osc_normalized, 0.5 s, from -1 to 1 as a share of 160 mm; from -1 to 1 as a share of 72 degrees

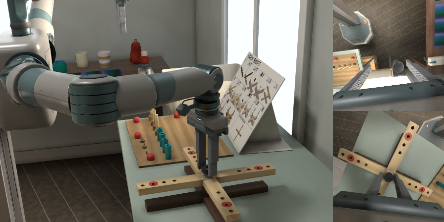R 556 -442 101, 0 0 -100, -34 94 1, 42. L 424 541 345, 0 0 -100, 0 100 0, 128. Base. Camera 267 -1494 673, 16 93 -34, 98 -18 -4

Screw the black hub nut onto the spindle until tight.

[0.005, 0.001, 0.002, 0.000, 0.000, 0.000, 0.68, 0.000, 0.000, 0.000, 0.000, 0.000, 0.000, -1.00, 0.000, 0.000, 0.000]
